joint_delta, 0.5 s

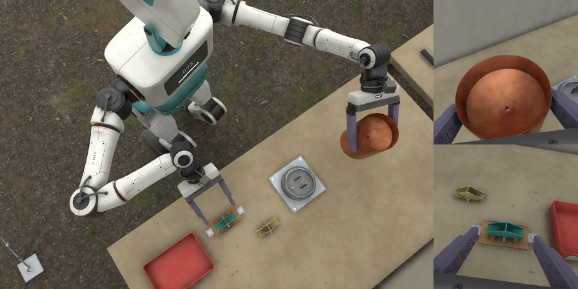R joints 93 61 -82 131 -128 91 82, 515 -277 917, 70 -19 -69, -26 -97 0, 96. L joints 85 24 -36 58 -114 78 -14, 742 184 1049, 64 -45 -62, -58 -82 0, 115. Torso joints 221. Base. Camera 522 -301 1927, -15 19 -97, 76 65 0

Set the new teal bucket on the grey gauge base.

R477492461445454439489500 L500501500502500501501487 B500500500
